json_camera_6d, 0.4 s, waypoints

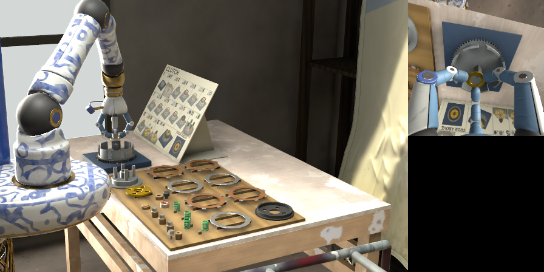R -298 9 2128, 0 96 28, -14 -28 95, 29, tips 0 -24 132, 19 11 132, -20 11 133. Base. Camera 708, 1 -96 -29
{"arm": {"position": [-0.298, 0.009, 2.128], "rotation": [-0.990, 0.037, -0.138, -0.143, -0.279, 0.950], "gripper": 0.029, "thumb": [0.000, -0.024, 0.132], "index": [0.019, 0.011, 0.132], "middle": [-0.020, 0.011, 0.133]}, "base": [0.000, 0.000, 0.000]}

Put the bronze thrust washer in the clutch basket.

{"arm": {"position": [-0.299, 0.017, 2.136], "rotation": [-0.990, 0.039, -0.138, -0.143, -0.287, 0.947], "gripper": 0.015, "thumb": [0.000, -0.021, 0.131], "index": [0.016, 0.009, 0.131], "middle": [-0.016, 0.009, 0.131]}, "base": [0.000, 0.000, 0.000]}
